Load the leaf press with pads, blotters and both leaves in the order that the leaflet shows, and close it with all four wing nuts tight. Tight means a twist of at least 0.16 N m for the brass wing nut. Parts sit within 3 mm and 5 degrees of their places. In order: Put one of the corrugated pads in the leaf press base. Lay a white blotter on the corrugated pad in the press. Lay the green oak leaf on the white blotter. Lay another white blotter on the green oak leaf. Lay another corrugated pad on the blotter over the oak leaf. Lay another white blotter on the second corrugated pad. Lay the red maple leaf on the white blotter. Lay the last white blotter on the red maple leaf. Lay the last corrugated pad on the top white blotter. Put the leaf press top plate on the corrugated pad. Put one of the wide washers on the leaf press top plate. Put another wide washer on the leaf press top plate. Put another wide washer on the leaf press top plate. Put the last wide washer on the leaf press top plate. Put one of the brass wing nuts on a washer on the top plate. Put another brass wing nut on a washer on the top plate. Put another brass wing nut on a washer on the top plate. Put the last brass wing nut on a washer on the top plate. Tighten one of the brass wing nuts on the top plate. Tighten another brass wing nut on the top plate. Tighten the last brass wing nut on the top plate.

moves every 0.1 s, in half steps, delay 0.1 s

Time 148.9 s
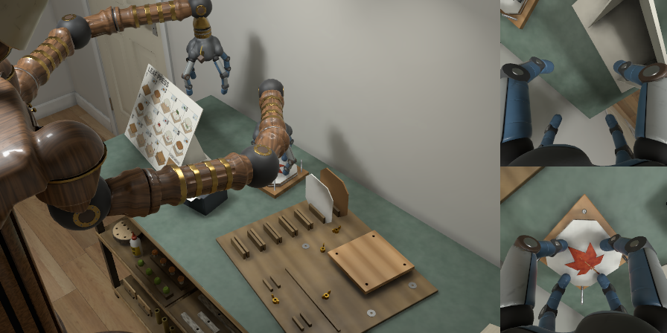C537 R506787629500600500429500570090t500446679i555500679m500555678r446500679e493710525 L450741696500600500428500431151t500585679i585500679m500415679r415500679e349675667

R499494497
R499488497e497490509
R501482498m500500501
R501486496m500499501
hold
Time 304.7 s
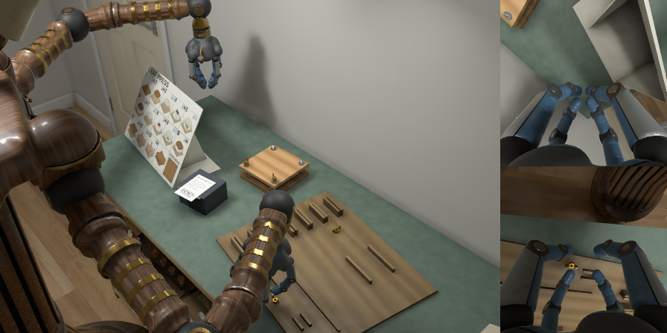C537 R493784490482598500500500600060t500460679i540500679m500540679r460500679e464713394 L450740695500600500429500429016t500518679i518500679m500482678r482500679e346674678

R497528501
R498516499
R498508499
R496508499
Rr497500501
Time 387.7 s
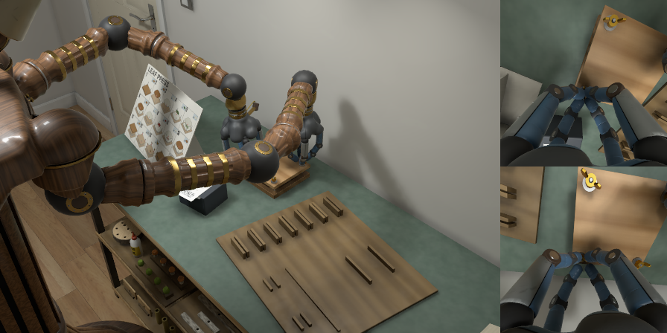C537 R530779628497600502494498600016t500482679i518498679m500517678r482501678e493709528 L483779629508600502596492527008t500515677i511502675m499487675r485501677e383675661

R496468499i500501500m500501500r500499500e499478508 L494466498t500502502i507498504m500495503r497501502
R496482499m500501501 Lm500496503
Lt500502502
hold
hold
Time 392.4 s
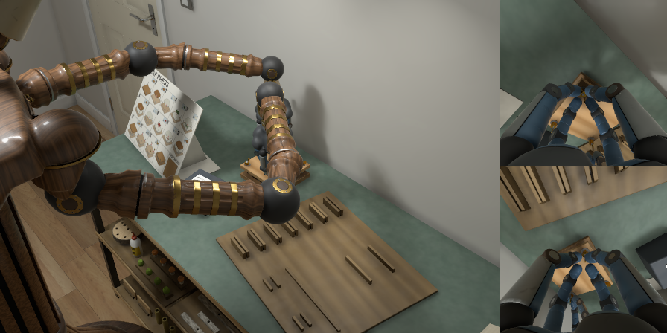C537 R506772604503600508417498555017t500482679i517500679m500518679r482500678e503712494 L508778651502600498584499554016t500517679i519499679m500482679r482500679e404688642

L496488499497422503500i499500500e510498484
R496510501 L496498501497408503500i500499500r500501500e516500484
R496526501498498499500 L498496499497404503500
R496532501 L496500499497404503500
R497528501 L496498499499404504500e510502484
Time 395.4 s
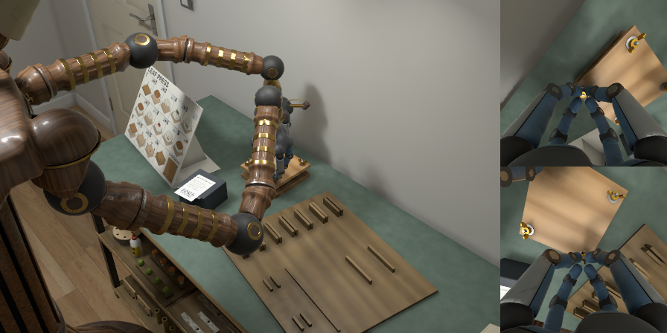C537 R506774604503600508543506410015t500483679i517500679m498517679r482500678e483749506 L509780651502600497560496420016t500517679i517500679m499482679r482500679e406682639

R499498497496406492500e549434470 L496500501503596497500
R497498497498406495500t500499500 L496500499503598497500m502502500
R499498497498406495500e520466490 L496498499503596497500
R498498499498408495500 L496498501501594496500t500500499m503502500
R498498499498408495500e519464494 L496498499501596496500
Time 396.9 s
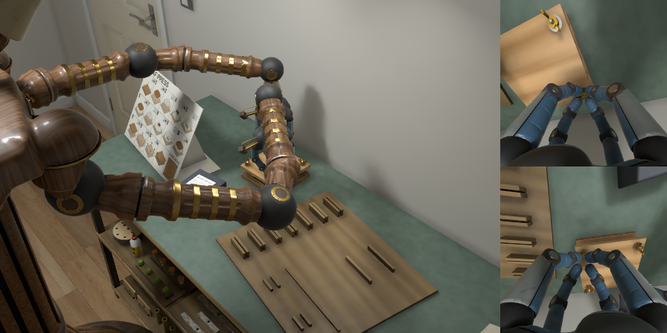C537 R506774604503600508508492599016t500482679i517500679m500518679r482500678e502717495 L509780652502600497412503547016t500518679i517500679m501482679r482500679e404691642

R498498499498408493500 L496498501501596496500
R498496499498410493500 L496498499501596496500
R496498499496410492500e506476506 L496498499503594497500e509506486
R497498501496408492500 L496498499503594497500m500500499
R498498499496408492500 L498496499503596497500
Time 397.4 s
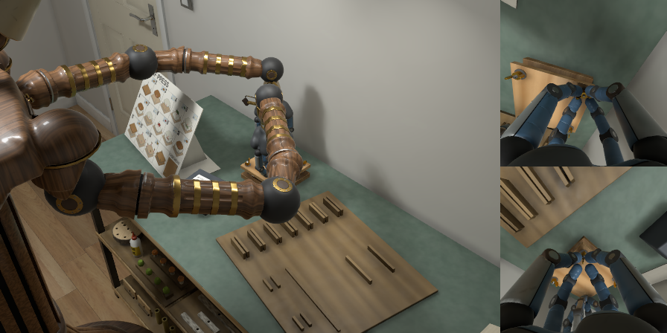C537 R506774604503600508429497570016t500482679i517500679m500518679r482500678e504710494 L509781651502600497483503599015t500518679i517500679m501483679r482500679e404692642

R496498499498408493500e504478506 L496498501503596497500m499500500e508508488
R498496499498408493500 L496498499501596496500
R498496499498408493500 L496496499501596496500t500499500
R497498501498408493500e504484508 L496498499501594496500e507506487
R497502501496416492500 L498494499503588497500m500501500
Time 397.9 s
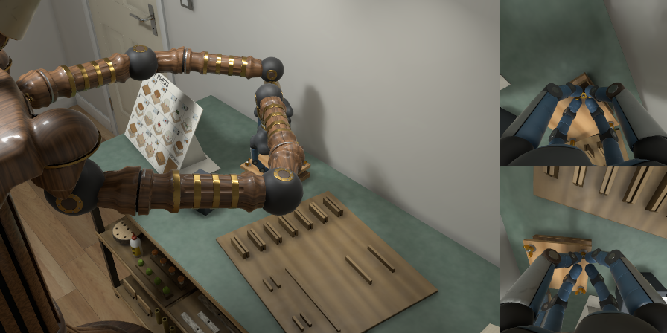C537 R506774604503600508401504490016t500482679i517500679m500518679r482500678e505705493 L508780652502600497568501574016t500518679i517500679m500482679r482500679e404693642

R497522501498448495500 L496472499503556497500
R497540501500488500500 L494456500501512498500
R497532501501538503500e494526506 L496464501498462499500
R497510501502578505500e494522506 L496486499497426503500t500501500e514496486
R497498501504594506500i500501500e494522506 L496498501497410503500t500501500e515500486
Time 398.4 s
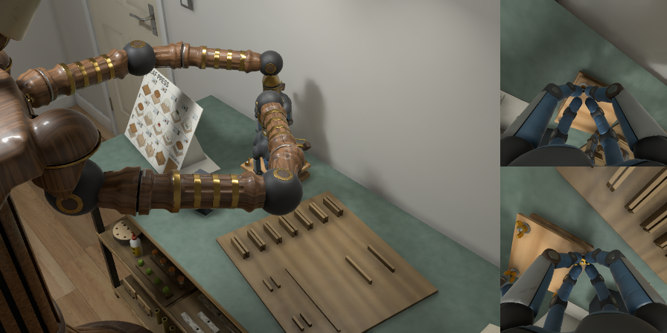C537 R506780604503600507408505462016t500482679i518499679m500518679r482501678e505706494 L509774651503600497586499550014t500517679i517500679m500483679r482500679e402689644

R498498499504596508500 L497498501497408503500m500499500
R498498499504594508500r501497500 L496498499497408503500
R498498499502594507500e493524508 L496498499499408504500e510504484
R498498499502596507500 L496498501499408504500
R498498499502596507500r501496500 L496498499497408501500e510502491
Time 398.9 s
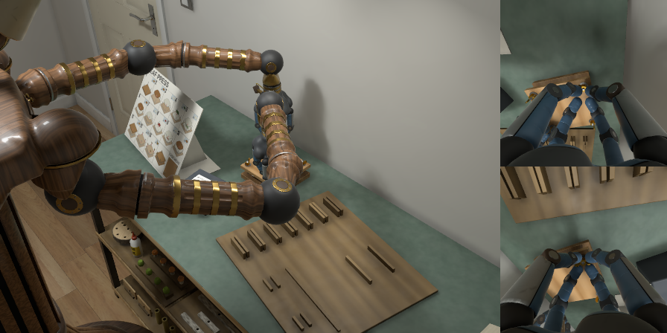C537 R506780604503600508413498549016t500482679i518500679m500518679r482502679e503713494 L508774652502600497518502598016t500518679i517500679m500482679r482500679e403688643

R498500499502592507500r501495500 L496500499497410501500
R498498499501562504500e495512509 L496496499499440502500
R496500499499524502500r501495500 L496498499499476502500
R498498499500504500500
Rr501495500
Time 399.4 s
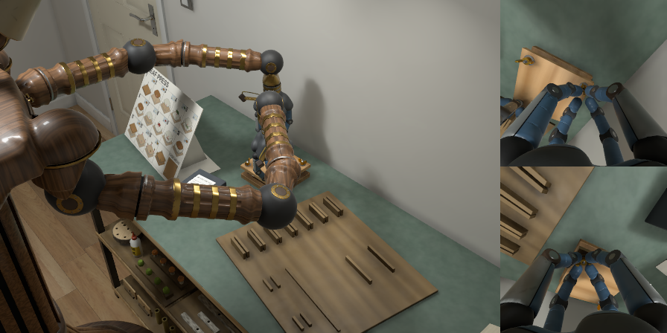C537 R506780604503600508460494591016t500482679i518500679m500518679r482501679e502717495 L508774652502600497456503590016t500518679i517500679m500482679r482500679e403688643

R498498499500502500500 L496498499500500500500
R496498499501532503500 L496498499500470500500
R496498499502570505500 L496498499497432501500e506500489
R498500499502590505500r501497499 L496498499497412501500
R496500499502594507500 L496496499497408501500
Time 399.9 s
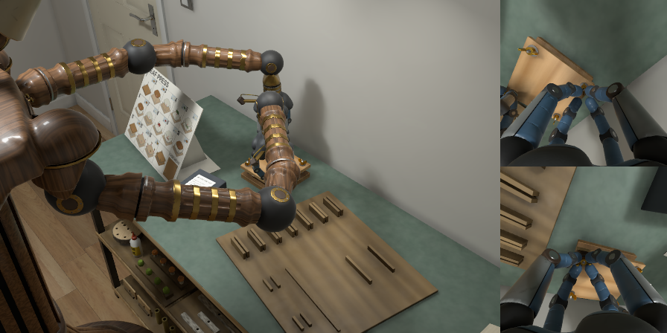C537 R506780604503600508486492599016t500482679i518500679m500518679r482499680e501720494 L508774652502600497435504576016t500518679i517500679m500482679r482500679e403687643

R496498499502594507500e488528511 L496496499497408503500
R496498501502594507500 L496496501497408503500e514502486
R496498499502594507500 L496498499499408504500
R496498499504596508500 L496496499499408502500
R496500499504596506500r501498499e483532513 L496498499497408501500e508502488
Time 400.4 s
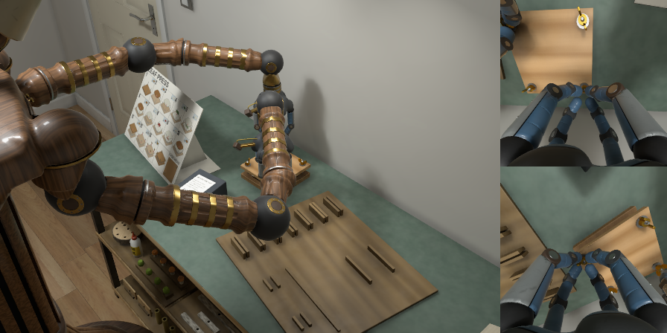C537 R506780604502600507568493573016t500482679i518500679m500518679r482499679e497728496 L509774652502600497400502499016t500518679i517500679m500482679r482500679e403686643

R497500501502596505500 L496498501497406501500
R497498501502598507500 L496496501497406503500
R496498501504598508500e479532516 L496498499497404503500e511506487
R498498499504598508500r501499499 L496498499497404501500
R498498499502600507500e479530518 L496498499497404501500e508500488
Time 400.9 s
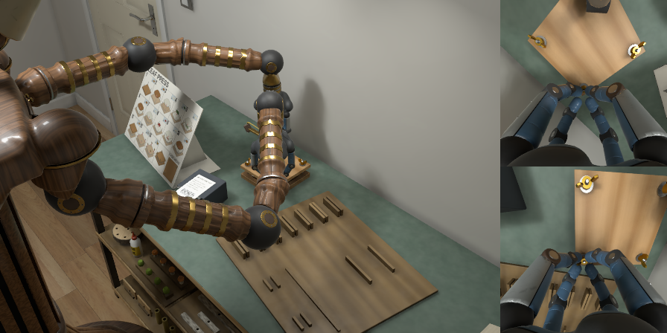C537 R506780604502600508599499489016t500482679i518499679m500518679r482499679e492738499 L508774652502600497439499421016t500518679i517500679m500482679r482500679e404686643

R496500499502600507500r501500499 L496500501497404503500
R497494501502592505500r501501500e481522519 L498496499497404503500
R496476499501558503500i499503499e504488508 L496496501499404502500
R497458497500518500500e531452496 L496498501499406502500
R498464495499470497500i498503499r501500500e543434486 L496516499497436501500
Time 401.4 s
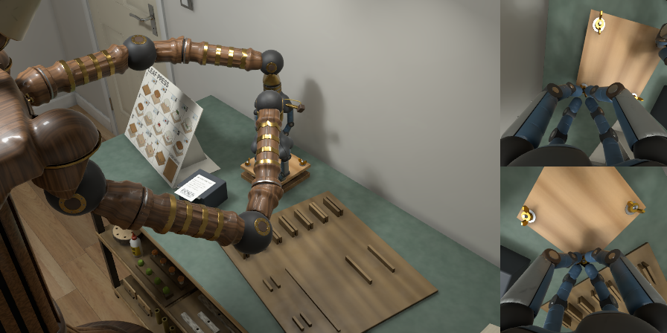C537 R506778604503600508560505420016t500482679i519499679m500518679r482500679e488743502 L509774652502600497525497403016t500518679i517500679m500482679r482500679e404684642

R499484497498428495500i499500500e534444487 L497538497
R498496499496408492500i500499500r499501500e524458492 L499536497501522498500e510542484
R498500499498404493500 L498516499503564497500e508538490
R498498499498406495500 L496500499503590497500e503522491
R496496499496408494500 L494498498503596497500i500501500
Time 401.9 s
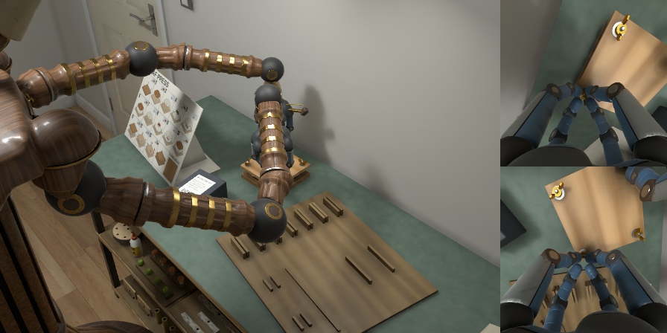C537 R506774604504600508595499469016t500482679i517500678m500518679r483500678e496730497 L509780652502600497531497405016t500518679i518499679m500482679r482501679e404689642

R498496499498408493500 L494498498501596496500i500501500
R497498501498408493500e513470498 L496498501501596496500r501498499e508510488
R498498499496410492500 L496498501503594497500
R498498499496410492500e512468502 L496498499503594497500i499502499
R496498501498408495500 L496498501503596497500
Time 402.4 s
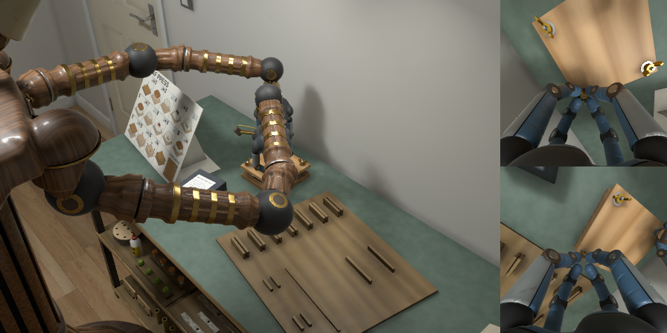C537 R506774604504600508585493553016t500482679i517500678m500518679r482500678e500722495 L509780651503600497444499417016t500518679i519499679m500482679r482501679e404691642

R497496501498408495500e510470501 L498498499503596497500r501497500e512506483
R498498499496408492500 L498498499503594497500
R498496499498408493500 L498496499503594497500i499501500
R496498501498408495500e506476502 L496498501503596499500e512510485
R498498499496408492500 L496498501503596499500r501496499
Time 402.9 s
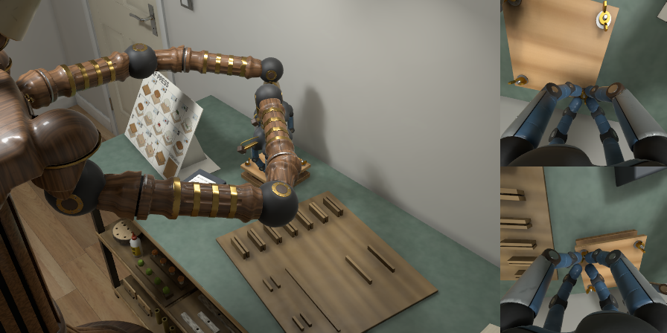C537 R506774604503600508513492599016t500482679i517500678m500518679r482500678e503715494 L509780651503600497400503493016t500518679i518500679m500482679r482501679e403692642

R498498499496408492500 L496498499501596496500
R498498499498410493500e505478504 L496498499501596496500e508508488
R498498499498410493500 L496498499503594497500i498500499
R498496499498408493500 L497496497503594497500
R496498499496408492500e504480508 L497498497503596497500r501498500e508506488
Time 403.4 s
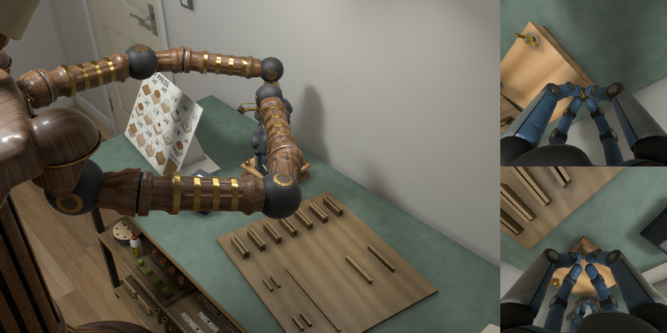C537 R506774604503600508432496573016t500482679i517500678m500518679r482500678e505708494 L509781652502600497433504574016t500518679i518500679m500482679r482499679e404692642

R496498501496408492500 L498498499503596497500i499500500
R497496501498408493500e503480510 L496496499501596496500
R498498499498408493500 L496498499501596496500
R498498499498408493500 L496498499503594497500r501498499e507506487
R496498499498408493500 L496498499503594497500
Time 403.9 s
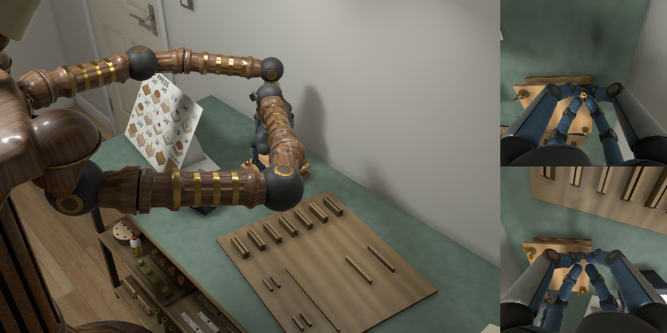C537 R506774604503600508400503494016t500482679i517500678m500518679r482500678e506702494 L509781652502600497518503598016t500518679i518499679m500482679r482499679e403693642

R498498499498410493500e502484507 L496498499503596497500r501499499
R497508501498424493500 L496490499501580496500
R499528504499458496500 L496466501501542498500r501499500e504484495
R497540503500504500500 L495456502500498500500i499502499
R497524501501552503500 L496468501499452502500r501500500
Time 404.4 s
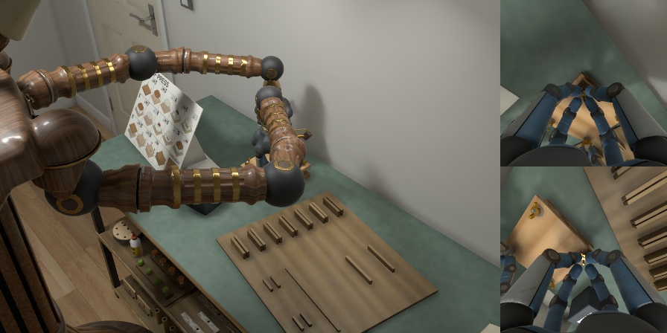C537 R506777604503600508428507431016t500482679i517500678m500518679r482500678e506700494 L509778651502600497579500562016t500518679i518499679m500482679r482499679e403692643

R498506499502584505500t500501500e495522507 L494492498497420501500i500500499r500501500
R498498499504594508500 L496498499497408501500i501499500
R497498497504596508500 L497498501497406503500r499501500e510500484
R497500497502596507500t500501500 L496498501497406503500
R498498499502596507500e494520511 L496496499497408503500
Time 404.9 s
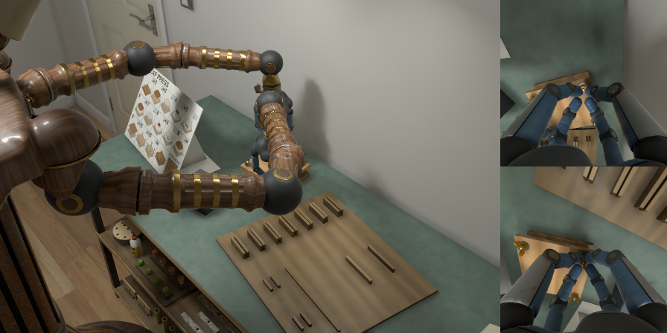C537 R506780604503600508400503495016t500482679i517500678m500518679r482500678e505706494 L508774652503600497522502598016t500518679i518500678m500482679r483499678e403689644

R496500499502594507500 L496498499497408503500
R496498499504594508500 L496498499499408504500e510502484
R496498501504596508500 L496498499499408504500
R496500501502596507500e492522510 L496496499497408501500
R497498501502594507500i500500501 L496498501497408501500
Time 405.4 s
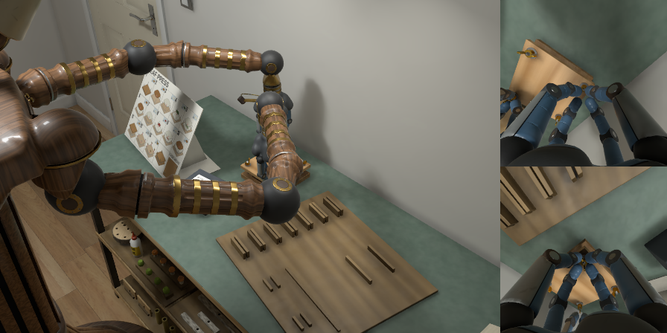C537 R506780604503600508435496576016t500482679i517500678m500518679r482500678e503713494 L509774652502600497439503579016t500518679i518500678m500482679r482500679e403689643

R497498501502594507500 L496498501497410503500e512502485
R498498499504596508500 L496500499497408503500
R496500499504596508500e488530509 L496498499497408501500
R498498499502594507500m498499500 L496498499497408503500
R497498501502594507500 L496496501497408503500e509502486
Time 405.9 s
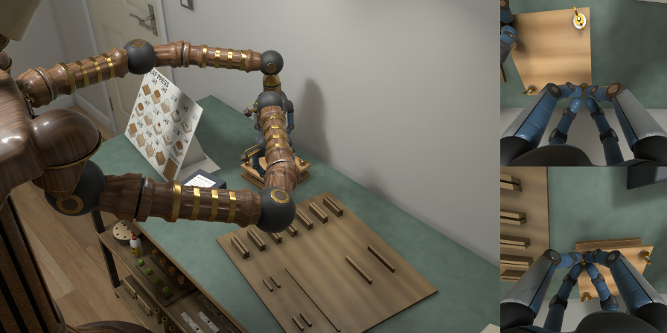C537 R506780604502600508520492598017t500482679i518500679m502519679r482500678e501720494 L508774652503600497400503503016t500518679i518500678m500482679r482500679e403688644

R497500501502596505500 L496498499497408501500
R498500499502596505500m497498500e488528511 L496498499499408502500
R498498499502594507500m496499500 L496500499497408503500e509502486
R498498499504594508500 L498498499497408503500
R499500497504596508500m496499499 L498494499497408501500
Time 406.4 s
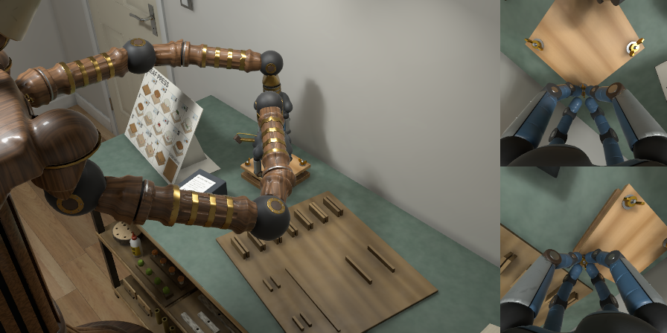C537 R506780604503600508589494545016t500482679i518500679m502518679r482500678e498728496 L508775652502600497434499425016t500518679i518500678m500482679r482500679e403687643

R499500497502596507500m496499499e482530515 L496498499499410502500e508502490
R496498499502594507500 L496498501497410503500
R496498501502594505500 L496496499497408503500
R496500501502596505500e479530518 L494498498497406501500e508502490
R496498499502596507500 L496498501499406502500
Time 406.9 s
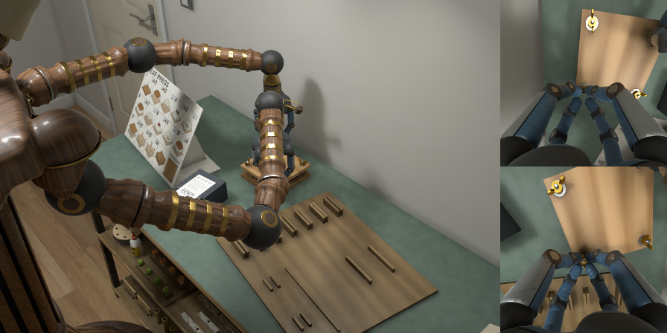C537 R506780604502600508590501457015t500482679i518500679m500517679r482500678e492738499 L509774652502600497515497401016t500518679i518500678m500482679r482500679e404687643

R496496499502594507500m497500500e479528518 L496498501497408501500
R494480498502566505500 L497518497497438501500
R495458496500524500500 L496540499
R496460499499472496500 L497536497501528498500
R497482501498430493500m501500500e523464495 L496512501503572497500e512514485
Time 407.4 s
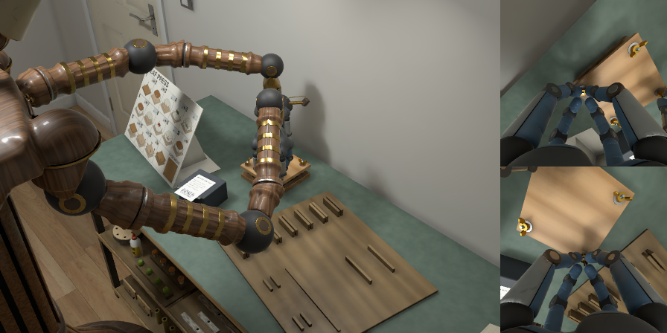C537 R506776604503600508545506411016t500482679i518500679m497518679r482500678e488743501 L509779651502600497571496430016t500518679i518500678m500482679r482500679e404688642

R498496499496412492500m503500500e525460490 L496500501503592497500m500501500e511506487
R499498497496408492500 L496498499503596497500m501501500
R498498499498420495500 L496498499501584496500
R497498501499454497500 L496498501501548498500
Lt500499500
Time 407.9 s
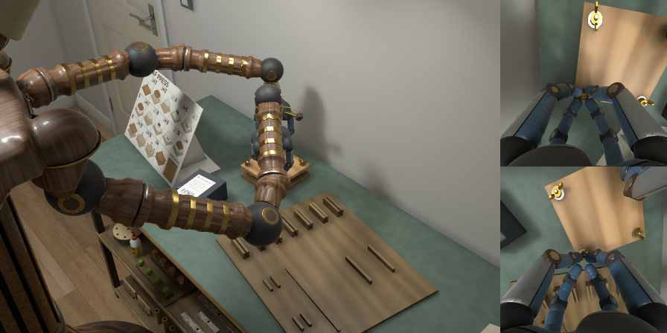C537 R506774604503600508594500465016t500482679i518500679m500518679r482500678e494734499 L509781651503600497502497400017t500518679i518500678m499481679r482500679e404690642

Lm502502500
hold
R498498499500490500500e506490502 L498498499500512500500m502502499
R498498499499454497500e513476498 L498498499501548498500t500499499e512504485
R498498499498422493500 L496498499503580497500m502501499
